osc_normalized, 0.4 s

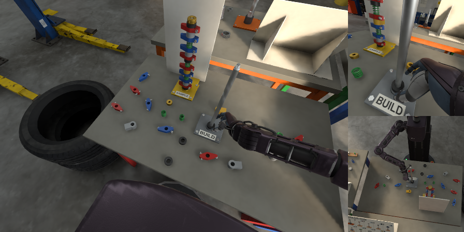R 464 -11 776, -1 50 -87, 100 1 0, 35, tips 14 6 105, 13 72 106, 5 36 58, -8 33 51, -19 34 46. Base. Head 24 59. Camera 113 27 1335, 47 22 -85, 41 -91 0

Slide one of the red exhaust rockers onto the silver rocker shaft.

[-0.258, -0.179, 0.082, 0.002, -0.002, 0.101, 0.12, -0.004, 0.007, 0.001, 0.000, 0.000, 0.000, 0.000, 0.002, 0.008, -0.001, 0.002, 0.016, 0.005, -0.006, 0.015, 0.000, 0.000, 0.000, 0.000, 0.000]
